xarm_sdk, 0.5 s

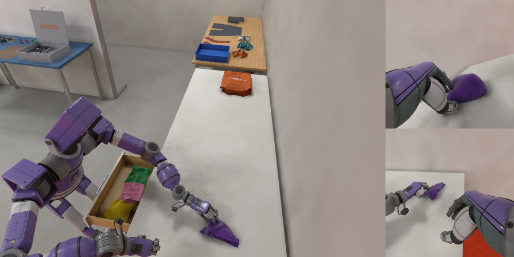R 580 -134 953, -11 55 -83, 99 9 -8, 38, tips 15 20 124, 21 73 125, 4 74 125, -13 74 122. L 785 112 829, 65 -8 -76, -75 9 -65, 30, tips 15 -24 125, 21 -69 126, 4 -68 125, -12 -64 122. Base. Camera 894 -457 1956, -28 70 -66, 92 38 2
right.set_servo_cartesian([580.0, -134.3, 952.6, -174.7, -33.7, 92.2])
right.set_gripper_position(339)
right.move_thumb(14.9, 20.2, 124.2)
right.move_index(20.9, 73.3, 125.2)
right.move_middle(3.9, 73.7, 125.0)
right.move_ring(-12.7, 73.7, 121.7)
left.set_servo_cartesian([784.6, 112.5, 829.0, -139.2, 0.0, -96.7])
left.set_gripper_position(264)
left.move_thumb(15.3, -23.9, 124.6)
left.move_index(21.2, -69.0, 125.6)
left.move_middle(4.0, -68.4, 125.3)
left.move_ring(-12.4, -63.7, 121.6)
base.move(0.0, 0.0, 0.0)

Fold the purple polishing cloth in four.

right.set_gripper_position(340)
right.move_thumb(15.0, 20.1, 124.2)
right.move_middle(3.9, 73.7, 124.9)
right.move_ring(-12.6, 73.8, 121.7)
left.set_servo_cartesian([788.7, 122.5, 828.8, -139.2, -0.1, -96.7])
left.set_gripper_position(229)
left.move_thumb(15.3, -25.4, 124.6)
left.move_index(21.1, -66.8, 125.7)
left.move_middle(4.0, -67.0, 125.3)
left.move_ring(-12.4, -62.3, 121.6)
base.move(-0.3, 0.1, 0.0)
